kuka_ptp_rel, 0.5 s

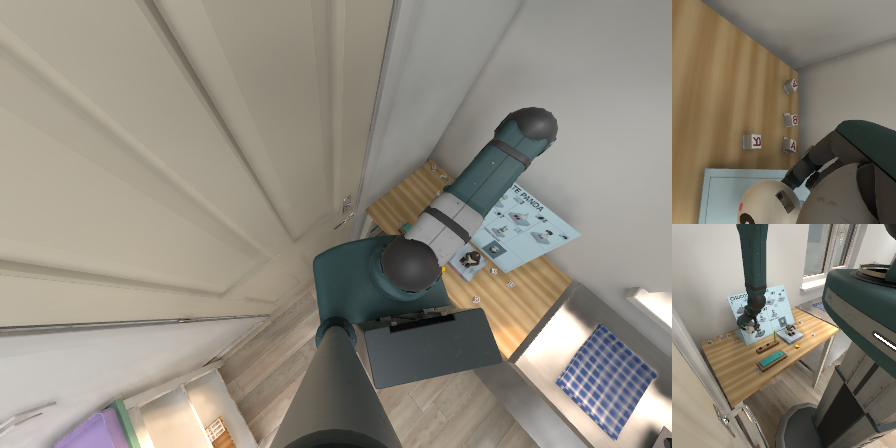R joints 54 69 106 -33 -46, 353 -422 117, -26 -38 -89, 94 -32 -14, 30, tips 15 14 124, 15 75 125, 6 45 63. Torso joints 961. Base. Camera -5 163 1027, 36 -6 -93, -17 -98 0

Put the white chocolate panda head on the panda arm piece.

PTP_REL {A1 14.38, A2 -5.48, A3 7.96, A4 -0.70, A5 -2.34}
GRIP(15.0)
